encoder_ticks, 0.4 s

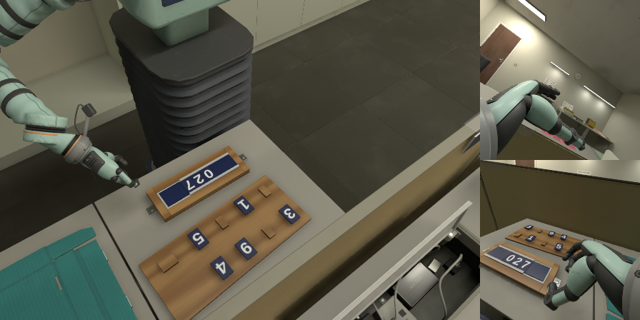R joints -32 54 10 124 93 -45 21, 294 -333 118, 1 58 -82, 100 -2 0, 32, tips 13 9 91, 13 70 91, 5 36 62. L joints -24 124 15 132 108 57 44, 464 228 490, 44 -90 3, -85 -42 -30, 81, tips 13 10 103, 18 -89 104, 3 -89 105. Torso joints 256. Base. Camera 824 -426 798, -48 37 -80, 60 80 0
1687,2659,2167,3456,3109,1533,2290,32,13,9,91,13,70,91,5,36,62,1772,3456,2214,3548,3281,2694,2553,81,13,10,103,18,-89,104,3,-89,105,256,0,0,2048

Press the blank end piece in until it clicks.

done
